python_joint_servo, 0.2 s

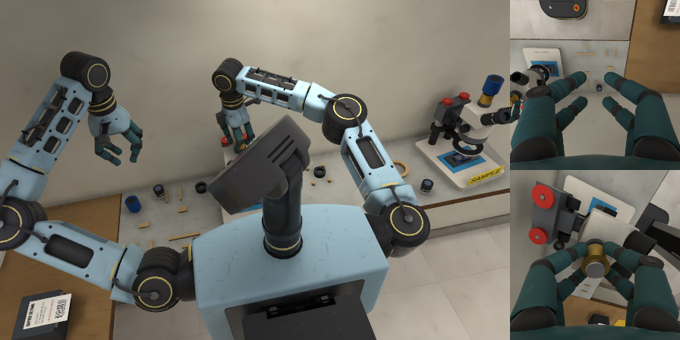R joints 105 1 -90 58 103 -99 -146, 520 27 1147, 0 -1 -100, -92 -40 1, 17, tips 18 -16 131, 19 17 131, -19 17 131, -19 -17 131. L joints 146 61 -109 99 123 -115 -48, 384 304 1293, 0 0 -100, -1 100 0, 20, tips 18 18 131, 19 -18 131, -19 -18 131, -19 18 131. Torso joints 757. Base. Camera -284 71 1875, 68 -7 -73, -18 -98 -8
right.servo_j([1.838, 0.017, -1.566, 1.010, 1.792, -1.723, -2.542])
right.gripper.move(0.017)
right.move_thumb(0.018, -0.016, 0.131)
right.move_index(0.019, 0.017, 0.131)
right.move_middle(-0.019, 0.017, 0.131)
right.move_ring(-0.019, -0.017, 0.131)
left.servo_j([2.557, 1.061, -1.907, 1.737, 2.141, -2.015, -0.838])
left.gripper.move(0.020)
left.move_thumb(0.018, 0.018, 0.131)
left.move_index(0.019, -0.018, 0.131)
left.move_middle(-0.019, -0.018, 0.131)
left.move_ring(-0.019, 0.018, 0.131)
torso.move(0.757)
base.move(0.000, 0.000, 0.000)

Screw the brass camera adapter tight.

right.servo_j([1.829, 0.010, -1.548, 1.002, 1.774, -1.734, -2.821])
right.gripper.move(0.013)
right.move_thumb(0.018, -0.015, 0.131)
right.move_index(0.019, 0.016, 0.131)
right.move_middle(-0.019, 0.016, 0.131)
right.move_ring(-0.019, -0.016, 0.131)
left.gripper.move(0.021)
left.move_ring(-0.019, 0.018, 0.132)
